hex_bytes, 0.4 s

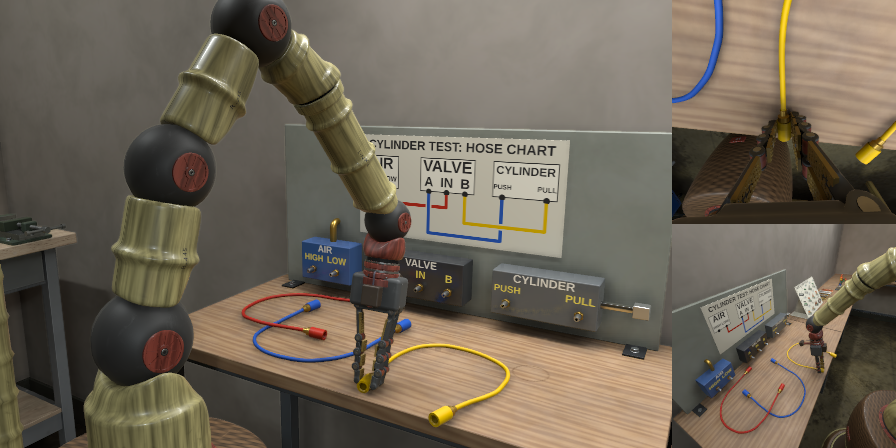R 55 487 991, -13 98 -18, 91 4 -41, 22. Base. Camera 513, 0 21 98, 100 1 0

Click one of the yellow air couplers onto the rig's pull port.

81E7FD5CD7EC7F4790E80800800800
